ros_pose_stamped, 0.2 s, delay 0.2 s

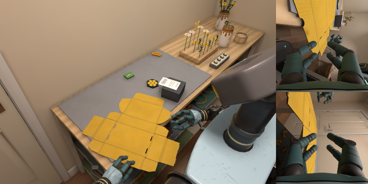R 328 -203 72, 50 87 0, 0 0 100, 25, tips 19 -21 131, 19 21 131, -19 21 131, -19 -21 131. L 333 118 76, 14 -90 -40, 6 -40 92, 26, tips 19 21 131, 19 -21 131, -19 -21 131, -19 21 131. Base. Camera 40 360 846, 51 -52 -69, -72 -70 0
right_pose: {position: {x: 0.3280, y: -0.2029, z: 0.0723}, orientation: {x: 0.183, y: 0.682, z: 0.685, w: 0.182}}
right_gripper: {position: 0.0251}
right_thumb: {thumb_x: 0.0186, thumb_y: -0.0208, thumb_z: 0.1313}
right_index: {index_x: 0.0186, index_y: 0.0205, index_z: 0.1309}
right_middle: {middle_x: -0.0186, middle_y: 0.0205, middle_z: 0.1309}
right_ring: {ring_x: -0.0186, ring_y: -0.0205, ring_z: 0.1309}
left_pose: {position: {x: 0.3332, y: 0.1178, z: 0.0764}, orientation: {x: 0.835, y: 0.063, z: 0.041, w: 0.545}}
left_gripper: {position: 0.0261}
left_thumb: {thumb_x: 0.0186, thumb_y: 0.0212, thumb_z: 0.1310}
left_index: {index_x: 0.0186, index_y: -0.0211, index_z: 0.1308}
left_middle: {middle_x: -0.0186, middle_y: -0.0209, middle_z: 0.1310}
left_ring: {ring_x: -0.0186, ring_y: 0.0209, ring_z: 0.1308}
base: {forward: 0.0000, left: 0.0000, turn_left: 0.000}

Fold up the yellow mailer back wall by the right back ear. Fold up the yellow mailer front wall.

right_pose: {position: {x: 0.3358, y: -0.2038, z: 0.0149}, orientation: {x: 0.177, y: 0.686, z: 0.684, w: 0.175}}
right_gripper: {position: 0.0259}
right_thumb: {thumb_x: 0.0186, thumb_y: -0.0215, thumb_z: 0.1313}
right_index: {index_x: 0.0186, index_y: 0.0209, index_z: 0.1310}
right_middle: {middle_x: -0.0186, middle_y: 0.0209, middle_z: 0.1310}
right_ring: {ring_x: -0.0186, ring_y: -0.0209, ring_z: 0.1310}
left_pose: {position: {x: 0.3346, y: 0.1145, z: 0.0192}, orientation: {x: 0.836, y: 0.064, z: 0.042, w: 0.544}}
left_thumb: {thumb_x: 0.0186, thumb_y: 0.0213, thumb_z: 0.1311}
left_index: {index_x: 0.0186, index_y: -0.0213, index_z: 0.1308}
left_middle: {middle_x: -0.0186, middle_y: -0.0215, middle_z: 0.1306}
left_ring: {ring_x: -0.0186, ring_y: 0.0212, ring_z: 0.1308}
base: {forward: 0.0001, left: 0.0000, turn_left: 0.000}
